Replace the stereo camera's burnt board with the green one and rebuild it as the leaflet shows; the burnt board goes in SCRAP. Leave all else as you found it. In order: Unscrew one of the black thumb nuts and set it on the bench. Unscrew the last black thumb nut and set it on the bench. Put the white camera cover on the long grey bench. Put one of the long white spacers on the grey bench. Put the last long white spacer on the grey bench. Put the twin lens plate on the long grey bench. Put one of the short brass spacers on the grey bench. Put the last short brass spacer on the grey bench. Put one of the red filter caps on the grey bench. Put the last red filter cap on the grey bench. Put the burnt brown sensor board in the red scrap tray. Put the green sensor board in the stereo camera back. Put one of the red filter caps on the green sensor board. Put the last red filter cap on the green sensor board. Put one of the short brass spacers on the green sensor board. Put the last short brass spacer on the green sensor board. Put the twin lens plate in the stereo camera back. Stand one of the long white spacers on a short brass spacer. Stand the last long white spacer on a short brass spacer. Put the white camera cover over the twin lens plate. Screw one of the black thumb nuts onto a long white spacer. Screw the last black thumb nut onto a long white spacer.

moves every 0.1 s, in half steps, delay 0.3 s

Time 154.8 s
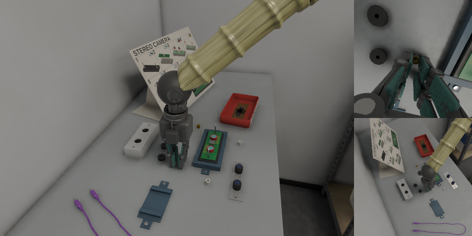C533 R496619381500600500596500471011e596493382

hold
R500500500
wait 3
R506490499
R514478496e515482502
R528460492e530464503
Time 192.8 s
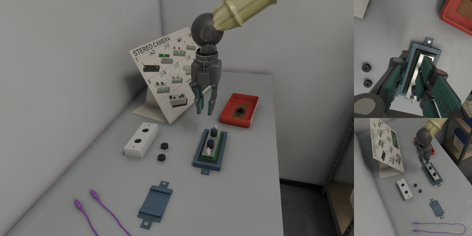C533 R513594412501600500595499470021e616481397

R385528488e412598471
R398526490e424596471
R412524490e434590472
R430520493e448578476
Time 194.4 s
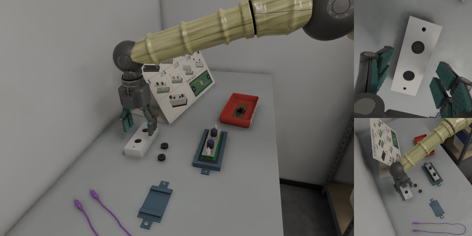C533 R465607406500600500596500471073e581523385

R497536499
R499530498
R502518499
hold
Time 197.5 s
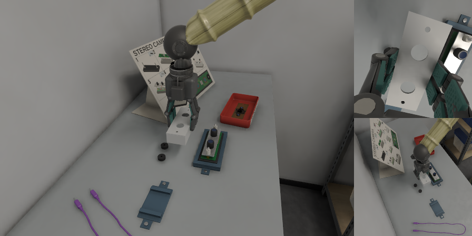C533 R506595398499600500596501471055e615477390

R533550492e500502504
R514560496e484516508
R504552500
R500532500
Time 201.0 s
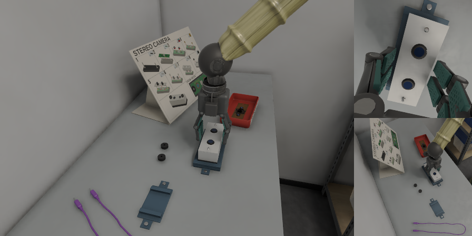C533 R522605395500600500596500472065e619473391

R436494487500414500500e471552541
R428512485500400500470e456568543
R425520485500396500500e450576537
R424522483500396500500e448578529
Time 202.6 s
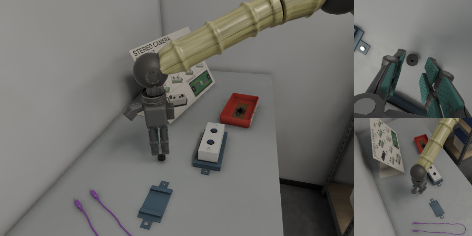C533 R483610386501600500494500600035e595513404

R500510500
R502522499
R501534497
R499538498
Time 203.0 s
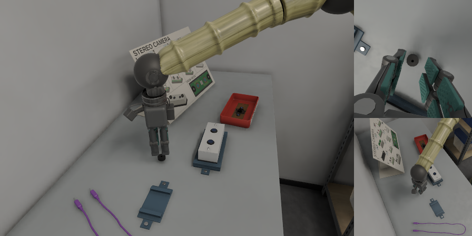C533 R483611386501600500495500600035e595513404

R499530498
R500518500
hold
R502502499
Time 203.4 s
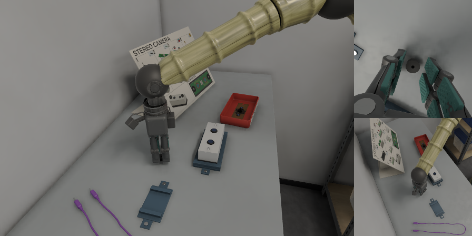C533 R482618386501600500495500600035e594516404

R502500499500500500482
hold
hold
hold
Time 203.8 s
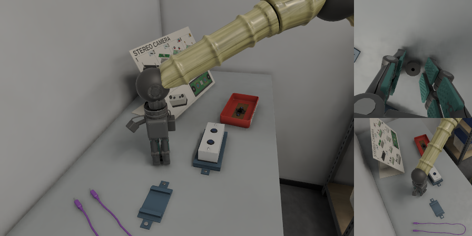C533 R483619386501600500495500600035e594516404

R499500498500500500494
hold
hold
hold
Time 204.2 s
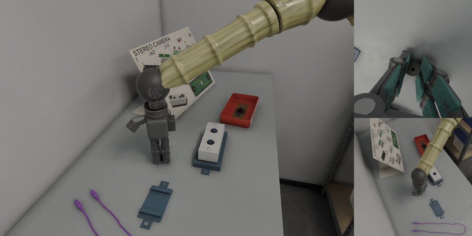C533 R483619386501600500495500600021e594517404

R503488501501494502500
R506476499500482500500e514492512
R517470497500456500500e519494524
R525472494500430500500e526492531
R530474496500414500500e529494536
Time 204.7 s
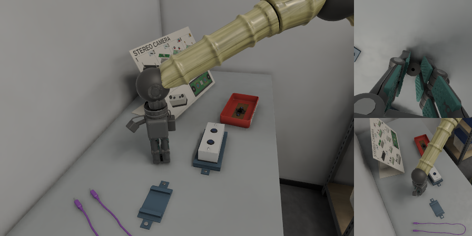C533 R483617386500600500491500600020e595515405

R534476494499404498500e530500538
R535478493499400498500e530502538
R535480493499400498500e530504538
R535480493500400500500e530506538
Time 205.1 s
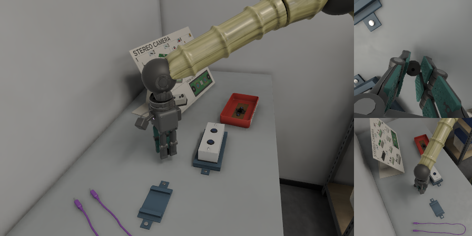C533 R489611385500600500440499580020e601514412

R534480494500400500500e528506535
R534480494499400498500e528510535
R535480493501400497500e527510533
R535480493500400500500e528506530
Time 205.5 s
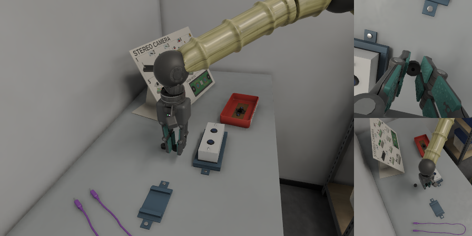C533 R496607384499600500401499515020e608515421

R535478493500400500500e528510530
R535480493499400498500e525514529
R534482494501400497500e524514528
R534480494500400500500e526510527
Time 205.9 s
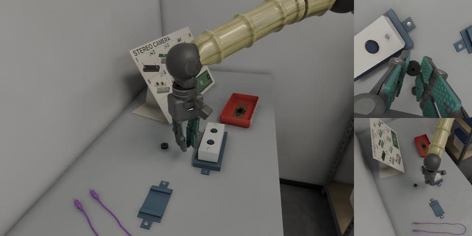C533 R504602382499600500418500442020e614517428

R535480493499402498500e524510525
R532484495499410498500e521512523
R526494496502422499500e516514518
R519510496500440500500
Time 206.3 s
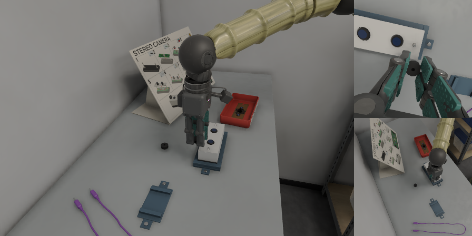C533 R512598381500600500481500402020e620519434

R514522496499458498500
R508524498499478498500
R502518499500492500500
R500508500
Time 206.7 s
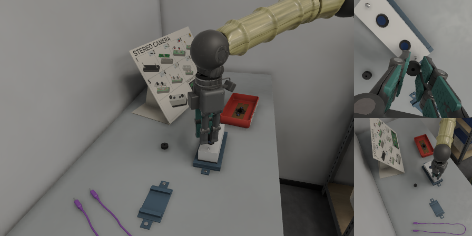C533 R517598380500600500534500406020e623522437

R500502500
hold
hold
R502502499
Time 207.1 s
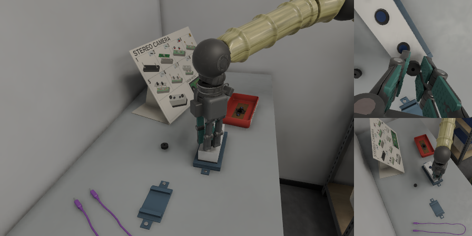C533 R518601380500600500540500408020e623523438

R502506499
R500510500
R499510498
R499508498
R502506499
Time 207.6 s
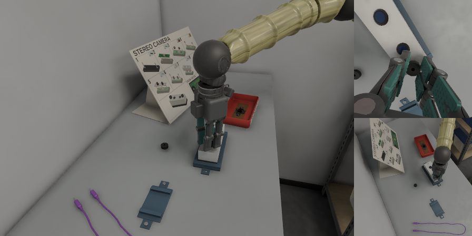C533 R518603380500600500540500408020e622524438

R502504499
hold
hold
R500502500500544500500e498496497
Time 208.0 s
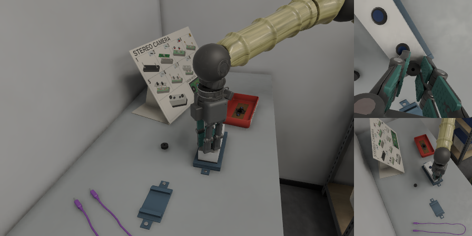C533 R518604380500600500540500408020e622524438

R500502500500588500500
R500502500500604500500e498478489
R499502498500606500500
R499502498500606500500e499474487
R499502498500604500500
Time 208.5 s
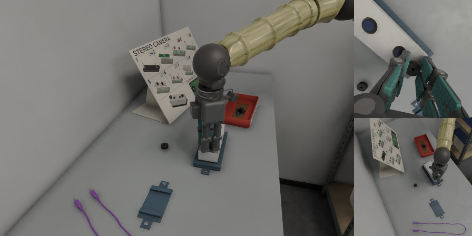C533 R518604380500600500499500400020e622521436

R499502498500604500500e498474485
R500502500500604500500
R499502498500604500500e499470482
R499504498500604500500
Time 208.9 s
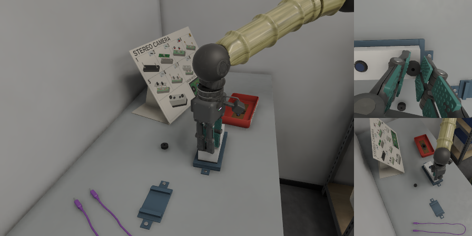C533 R518604380500600500427500431020e622515433

R499504498500604500500e496468479
R499504498500604500500
R499504498500604500500e496466474
R499504498500604500500
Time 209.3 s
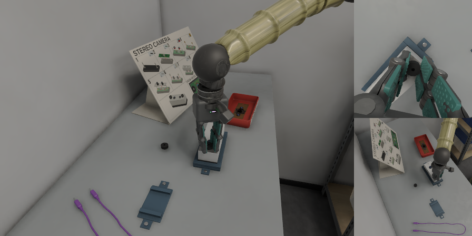C533 R518604380500600500400500504020e622508429

R499504498500604500500e495462468
R499504498502604499500
R499504498500604500500e493462462
R499504498500604500500
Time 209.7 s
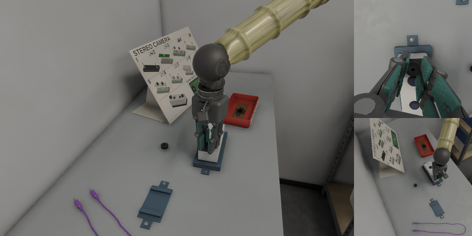C533 R518604380500600500433500574020e621500423

R499504498500604500500e492462456
R499504498500604500500
R499504498500604500500e489462448
R499504498500606500500
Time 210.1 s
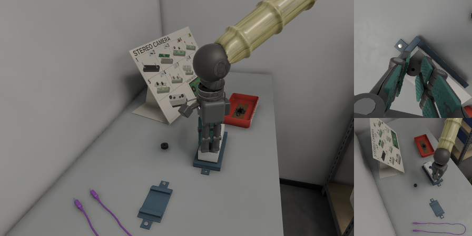C533 R518604380500600500506500600020e620491414

R499504498500606500500e487462440
R499504498500604500500
R501504497499604498500e483466433
R501504497499604498500
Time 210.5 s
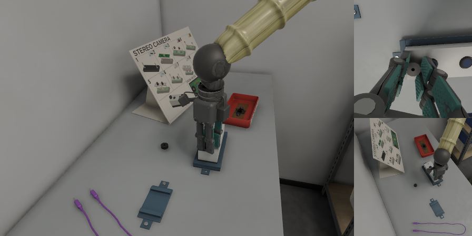C533 R518604380500600500576500565020e618482402

R501504497502604499500e483472426
R501504497502604499500
R501504497500604500500
R501504497500604500500e479482419
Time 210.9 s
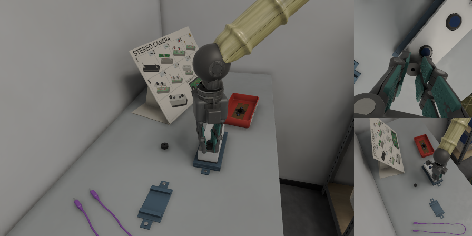C533 R518604380500600499600500491020e615475387

R501504497502604499500
R501504497501604497500e477492416
R501504497501604497500
R501504497502596499500e479500424
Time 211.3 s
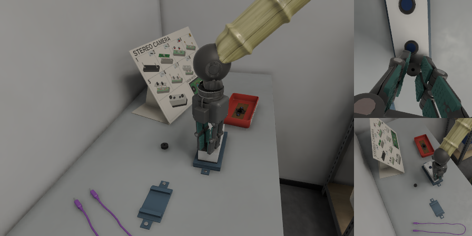C533 R518604380499600499563500423020e611470370

R501502497502560499500
hold
R501502497500502500500
hold
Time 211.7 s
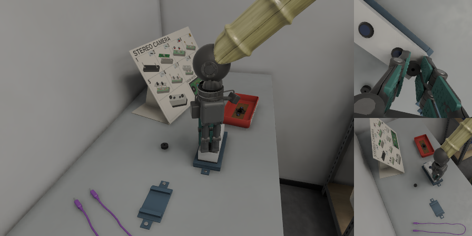C533 R518605380500600500496500400020e608470356

R501502497500492500514
R501504497500456500500
R499502498500416500500
R500500500500398500500e517504578
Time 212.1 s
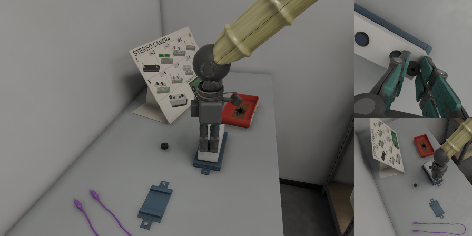C533 R518605380500600500493500400020e608470356

R500498500500396500500
R500498500500398500500e518512580
R500500500500398500500
R500500500500396500500e518522580
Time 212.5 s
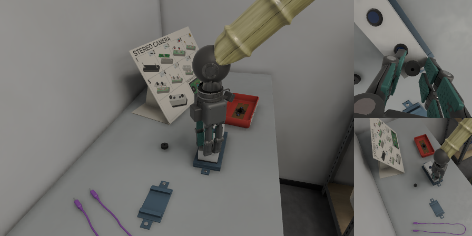C533 R518605380500600500552500415034e611471370

R500498500500396500500
R500500500500398500500
R499500498500398500500e514534573
R501500497499396498500
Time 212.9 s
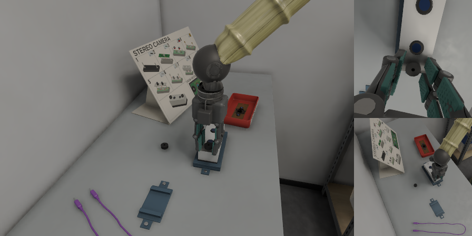C533 R518605380500600500597500477034e615475387

R501500502499396498500
R500500500500398500500e510538562
R499500498500398500500
R500502500500396500500e510542555
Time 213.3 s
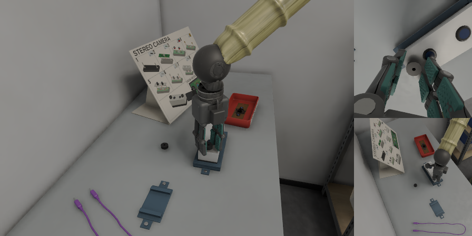C533 R518605380500600500584500554034e618483402

R500500500500396500500
R500498500500398500500e508542549
R501500497500398500500
R500502500500396500500e506542541
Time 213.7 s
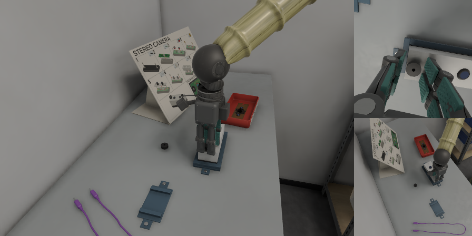C533 R518605380500600500521500598034e620491414

R500500500500396500500
R500500500500398500500e504542533
R500500500500398500500
R500502500500396500500e503538528
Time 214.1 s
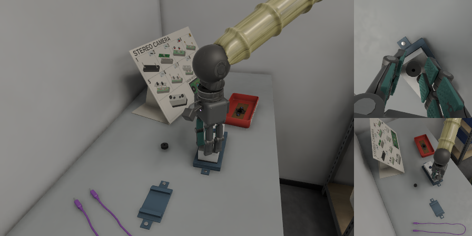C533 R518604380500600500445500584034e621500423

R500500500500396500500
R502500499500396500500e502534522
R501500497500396500500e502536522
R500500500500396500500e501536521
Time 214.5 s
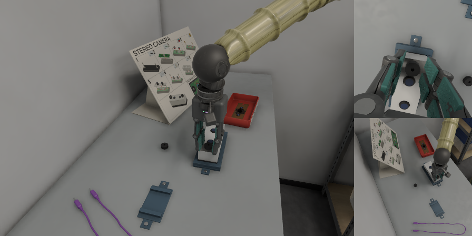C533 R518604380500600500402500520034e622508429

R500500500502398499500
R499500498500398500500e499530514
R501500497500396500500
R501500502500396500500e502530515
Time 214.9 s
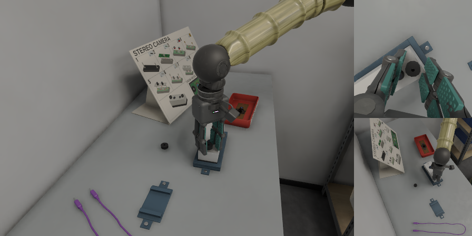C533 R518604380500600500417500444034e622516433

R500500500500396500500
R499500498500396500500e497528511
R499500498500404500483
R500502500500438500500e500518507
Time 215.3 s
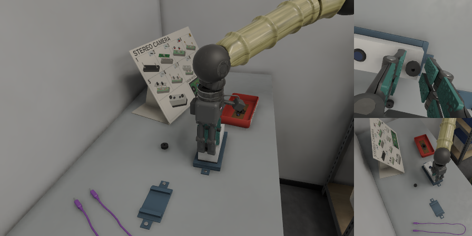C533 R518604380500600500481500402034e622522436

R500500500500480500500
R502500499500536500495
R502500499500582500500e499480491
R500500500500602500500
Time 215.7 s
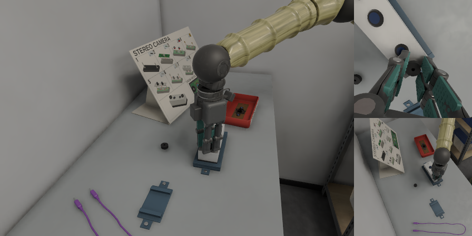C533 R518604380500600500537500407020e622526438

R500500500500604500500e498478489
R499500498500604500500
R499500498500604500500e499472487
R499500498500604500500
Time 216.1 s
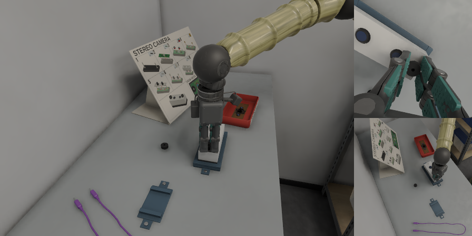C533 R518604380500600500478500402020e622521436

R502500499500604500500e500472484
R502502499500604500500
R499502498500604500500e499470482
R499502498500604500500
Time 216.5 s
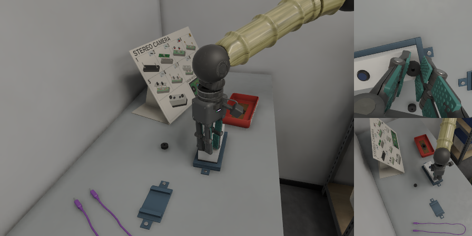C533 R518604380500600500415500447020e622514433

R499502498500604500500e498466478
R499502498500604500500
R499502498500604500500e495464473
R499502498500604500500e495466473
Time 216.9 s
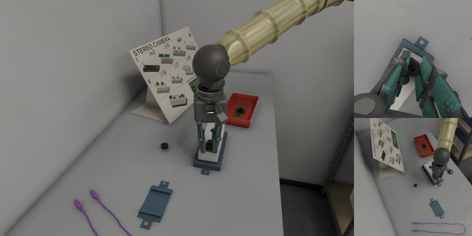C533 R518605380500600500403500524020e622507428

R499502498500604500500
R499502498500604500500e494462464
R499502498500604500500
R499502498500604500500e493460458
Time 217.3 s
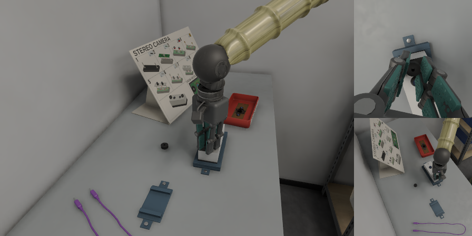C533 R518605380500600500449500586020e621498421

R499502498500604500500
R499502498500604500500e490462450
R499502498500604500500
R499502498500604500500e488462442
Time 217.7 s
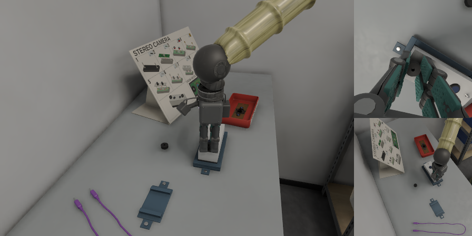C533 R518605380500600500526500597020e620489412

R501502497500604500500
R501502497500604500500e484464435
R501502497499604498500
R501502497499604498500e483472429
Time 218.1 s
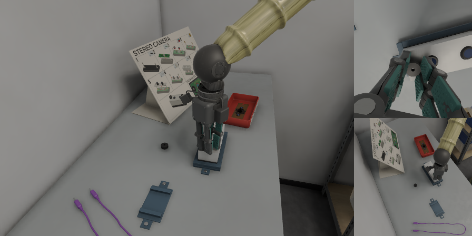C533 R518605380500600500587501549020e618481400

R501502497502604499500e483474426
R501502497502604499500
R501502497501604497500
R501502497501604497500e479486419
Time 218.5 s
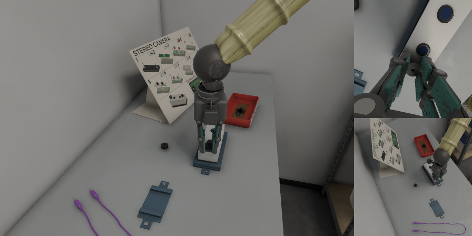C533 R518605380499600499596500472020e614474385

R501502497500604500500
R501502497500604500500e480494421
R501502497502596499500
R499502498502560499500
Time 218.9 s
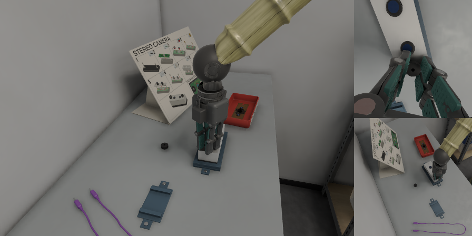C533 R518605380500600500547500412020e611470367

hold
R499502498500502500500
hold
hold
